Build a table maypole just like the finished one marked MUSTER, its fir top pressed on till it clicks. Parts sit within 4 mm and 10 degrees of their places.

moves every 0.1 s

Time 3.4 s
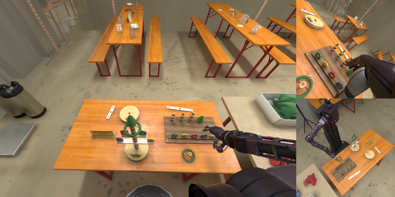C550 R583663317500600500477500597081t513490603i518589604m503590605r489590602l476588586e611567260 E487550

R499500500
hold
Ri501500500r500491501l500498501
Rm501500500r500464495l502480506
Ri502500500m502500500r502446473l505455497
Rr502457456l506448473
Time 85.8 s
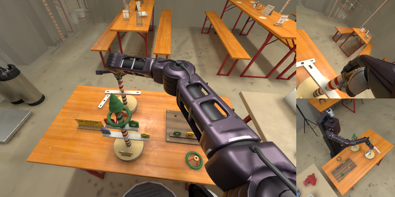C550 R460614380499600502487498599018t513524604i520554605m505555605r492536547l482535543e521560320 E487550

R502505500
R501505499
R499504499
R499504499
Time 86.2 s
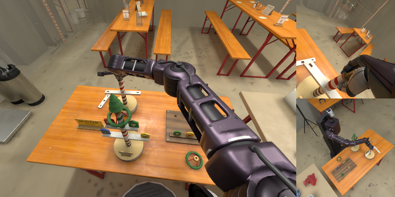C550 R461616380499600501486498599018t513524604i520554605m505555605r492536547l482535543e522562320 E487550

R499505499
R500505498
R499505498
R499504499
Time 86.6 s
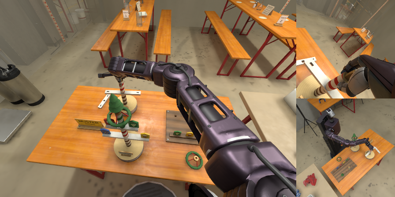C550 R461619380499600501486498599018t513524604i520554605m505555605r492536547l482535543e522563320 E487550

R499505499
R500504499
R500503499
R500501499t501523491
hold
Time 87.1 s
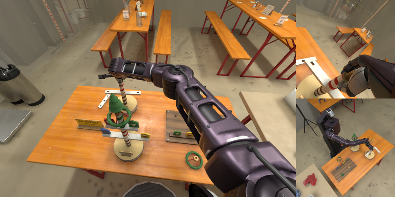C550 R461620380499600502486498599018t513524604i520554605m505555605r492536547l482535543e521564320 E487550

Rt501524491m499488495
hold
Rt500513496i499494498m500494497
Rt501500500i501500500m501500500
Rt500498500i500502500m501502500
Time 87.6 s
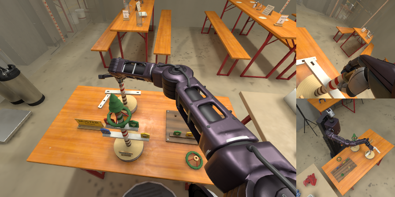C550 R461620380499600502486498599019t512524604i520555605m505556605r492536547l482535543e521564320 E487550

Rt500496500i500504500m500504500
Rt500490500i500511500m500511500r500500501l500500501
Rt500489500i500511500r500497503l501498504
Rt500493500i500507500m500506500r500499505l500499503
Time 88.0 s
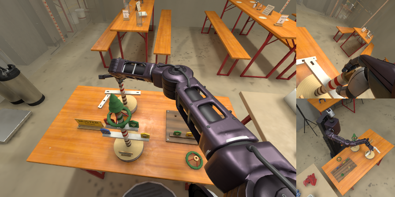C550 R461620380499600501486498599037t513515604i520564605m505565605r492535548l482535544e521564320 E487550

Ri500502500r500499503l500498504
Rr500500502l500499503
Rr500500502l501499503
hold
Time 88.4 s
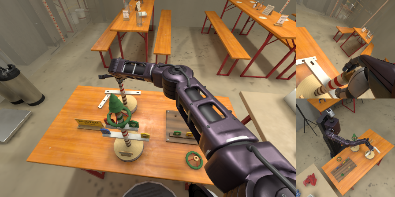C550 R461620380499600501486498599042t512512604i520566605m505566605r492534553l482533549e521564320 E487550

Rr500500502
R499493499r500500502l500500501
R499483499
R502469498t500505500i500495500m500490500e508481503
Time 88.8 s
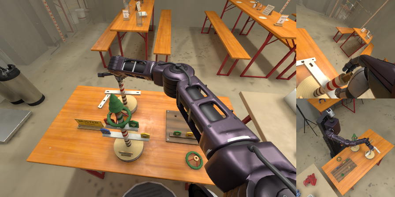C550 R461616380499600502486498599041t512512604i520566605m505566605r492534555l482533550e522563320 E487550

R506457496r500500501e515473504
R519460492500501500500i500495500m500495500e527475506
R537479487499503500500t500503500i500495500m500497500e545485505
R552498483499504500500t500503500i500496500m500499500e558494502
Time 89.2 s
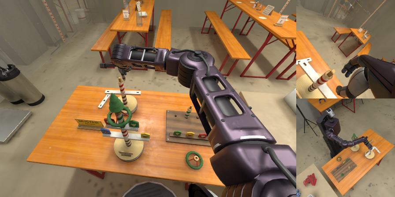C550 R471604377499600502488498599029t513517604i520559605m505558605r492534555l482533550e532554322 E487550

R557512482499504500500i500496500
R556518481499503500500t500503500
R554523480499503499500t500499500i499500500
R554524479499504499500t501507499i499497499m500496499r500500499l500500499
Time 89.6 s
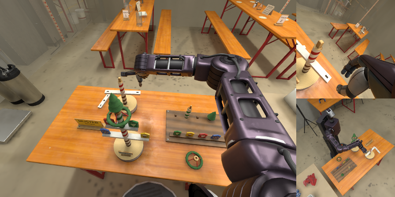C550 R492611370499600501492498600025t513519604i520557605m505557605r492534556l482533550e554556320 E487550

R553524478499504499500t500502500i500499500m500500501r499500500l501500500e549508484
R552524476499504500500t501509498i500495499m500496498r500500499l500500499e548506481
R550524474500503500500t499499501i501501501m500502501r500500501l500500501
R549524472500503500500
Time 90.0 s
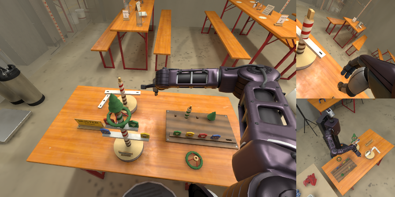C550 R512621361499600501497499600018t513524604i520555605m505555605r492534555l482533550e572559313 E487550

R548523470499503499500
R547524467499504499500i500501500m500501500
R545524465499504499500
R543523464499504500500
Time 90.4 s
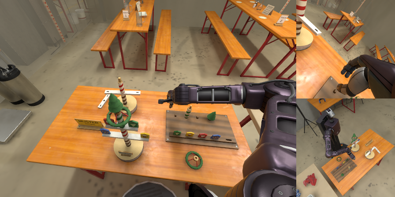C550 R530630348499600501502499600022t512522605i520556605m505557605r492534556l482533551e588563302 E487550

R542523462499504500500e532502466
R541523461500503500500
R541523461500503499500
R541525462500504499500
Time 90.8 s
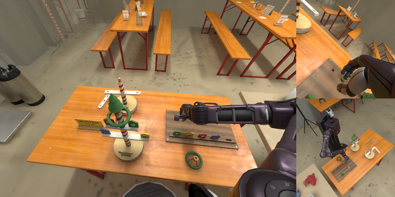C550 R546639333500600501507499600022t512522605i520556605m505557605r492534556l482533551e600564288 E487550

R540527462499504500500
R531528469499503500500
R519529481
R508524492
